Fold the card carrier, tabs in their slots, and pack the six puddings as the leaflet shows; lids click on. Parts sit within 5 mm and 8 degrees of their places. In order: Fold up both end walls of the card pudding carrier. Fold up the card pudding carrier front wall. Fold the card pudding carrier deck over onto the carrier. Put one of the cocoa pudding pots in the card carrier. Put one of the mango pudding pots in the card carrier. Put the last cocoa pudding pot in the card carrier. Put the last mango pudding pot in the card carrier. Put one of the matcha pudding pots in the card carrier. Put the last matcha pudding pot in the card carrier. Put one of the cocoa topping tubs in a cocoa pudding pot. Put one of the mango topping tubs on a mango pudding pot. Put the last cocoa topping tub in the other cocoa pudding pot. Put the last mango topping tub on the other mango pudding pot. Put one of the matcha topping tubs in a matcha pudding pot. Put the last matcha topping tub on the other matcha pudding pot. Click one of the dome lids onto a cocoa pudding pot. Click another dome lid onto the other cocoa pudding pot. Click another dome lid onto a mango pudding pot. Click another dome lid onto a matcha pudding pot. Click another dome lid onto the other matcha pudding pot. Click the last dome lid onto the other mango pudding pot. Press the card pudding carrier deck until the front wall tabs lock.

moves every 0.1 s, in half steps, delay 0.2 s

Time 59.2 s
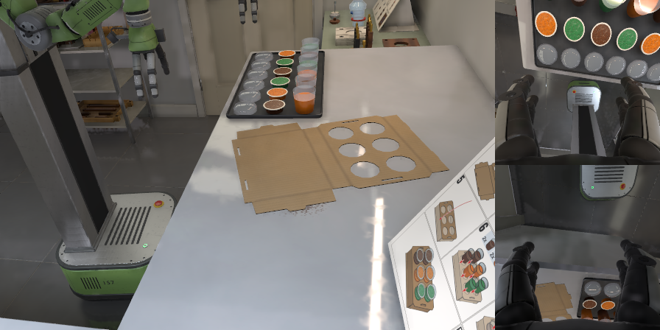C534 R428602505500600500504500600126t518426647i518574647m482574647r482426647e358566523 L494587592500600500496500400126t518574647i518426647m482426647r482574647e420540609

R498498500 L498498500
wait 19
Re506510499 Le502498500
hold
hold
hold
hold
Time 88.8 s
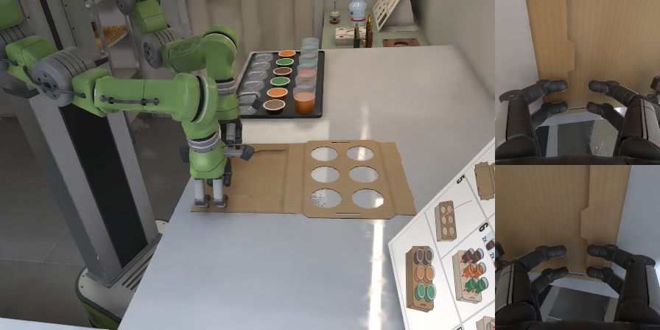C534 R471635421503598520488520403028t518478630i518521630m482521630r482478631e401571446 L476635460498598480488480403027t518522631i518478630m482478630r482522631e432590533

R495482478486500502500m500500499 L501482526511500498500i500499500
R495484476483500502500i500501500 L501486528517500498500i500501500
R495492470483500502500 L502492533517500498500i500502499
R494496466483500502500i500498499 L503496534517500498500m500501500
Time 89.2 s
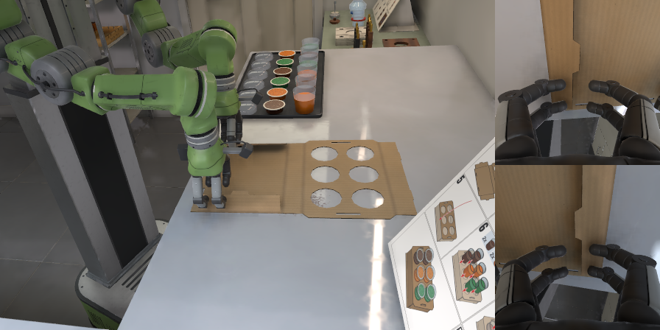C534 R471632418502599514488514402030t518478630i518524632m482522632r482478631e401570446 L476632464499599485488485402030t518522631i518476632m482477632r482522631e432588533

R494498463486500502500i500498499 L506500540514500498500m500501499
R494500463489500502500i500498499 L504502539511500498500
R495500470 L502500533m500501499
R496500480i500499499 L501500523m500501499
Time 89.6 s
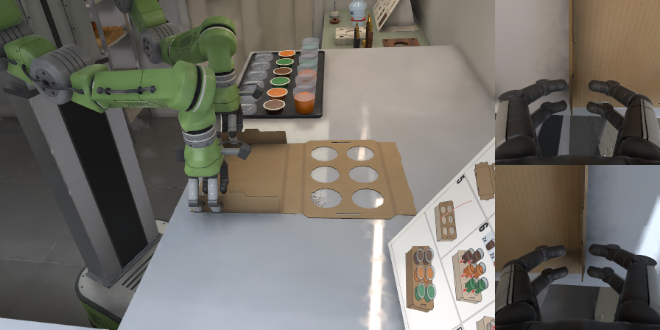C534 R470631411501600503488503401030t518478630i518523632m482522631r482478631e401570446 L477631471500600497488497401028t518522631i518478631m482477632r482522631e432586533

R496498490 L502498514
R496496495
R498490504 L497490497
R500482513 L496482490
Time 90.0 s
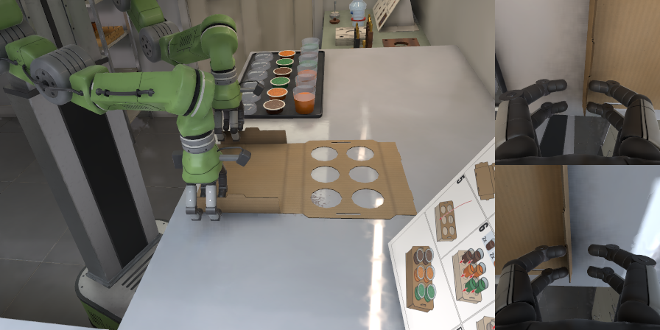C534 R469632406500600500488500401029t518478630i518522631m482522631r482478631e402570444 L478631476500600499488499401028t518522631i518478631m482478631r482522631e431586536

R500466516 L497466487
R500452516 L497452487
R500446516 L497446487
R500448516 L497448487
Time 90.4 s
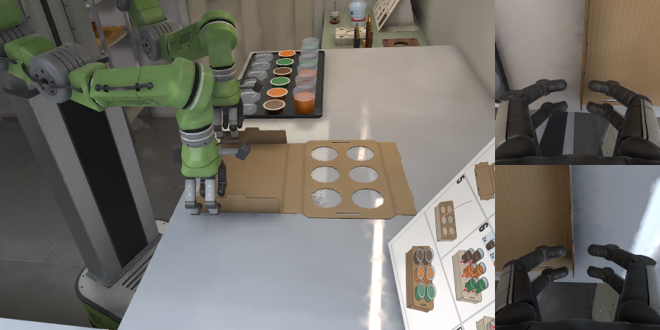C534 R469628407500600500487500401028t518478630i518522630m482522631r482478631e401569445 L478628474500600499488499401028t518522631i518478631m482478631r482522631e432584534

R501466510 L496466493
R500488506
hold
R498498501
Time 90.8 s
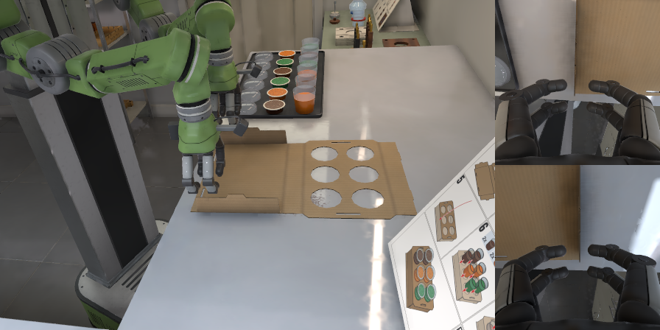C534 R469618410501600500487500401028t518478630i518522630m482522631r482478631e401565446 L477618472500600499488499401028t518522631i518478631m482478631r482522631e434579532

Rt500501500
Rt500510505i500498505m500498505r500505503
Rt500527510i500498516m500495516r500504516
Rt500543508i500494523m500490522r500506523
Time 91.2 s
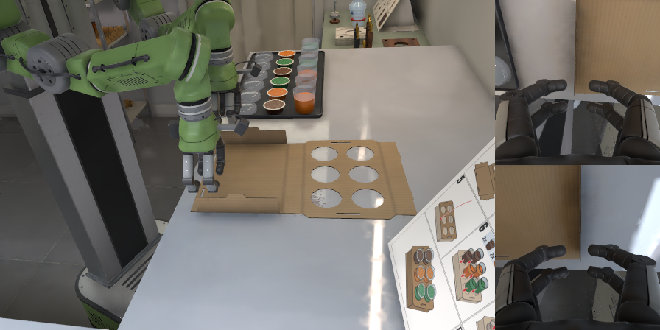C534 R469618410500600500488500401028t518478630i518522630m482522631r482478631e402565446 L477618472500600499488499401028t518522631i518478631m482478631r482522631e434579532

Rt500552495i500490519m500493519r500509520
Rt500537491i500488509m500489509r500511509
Ri500487501m500492502r500509502
Ri500483499m500495500r500507499
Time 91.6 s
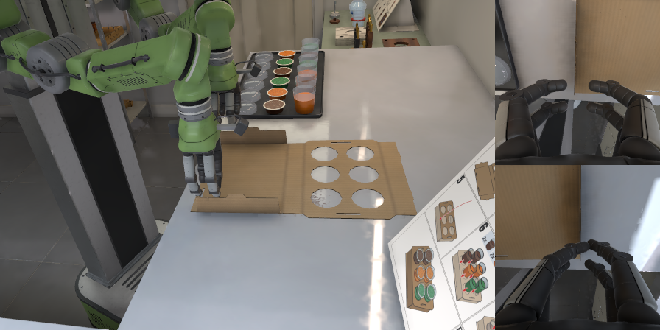C534 R469618410500600500487500401000t518516643i518525654m482518653r482480654e402565446 L477618472500600499488499401028t518522631i518478631m482478631r482522631e434579532

Rt498508493i500482497m500494497r500506497
Rt491498497i500473484m500493486r500507485
Rt485483501i500472465m500495467r500503467
Rt485481501i500483456m500503458r500496459
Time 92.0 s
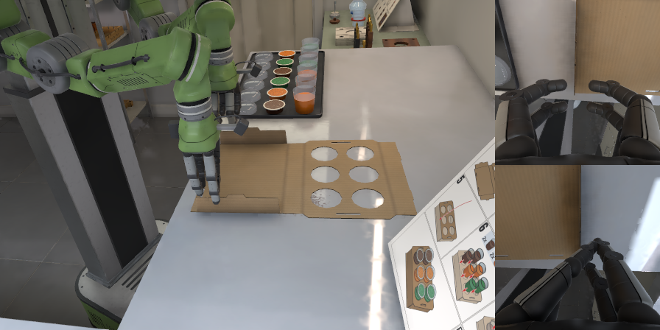C534 R469618410500600500488500401000t518524643i518533657m482511655r482491655e402565446 L477618472500600499488499401028t518522631i518478631m482478631r482522631e434579532

Rt492484502i500490464m500505466r500495466
Rt496488502i500503482m500502481r500497484
Ri500504496m500504497r500496497
Rt498497501i500502497m500502498r500498497
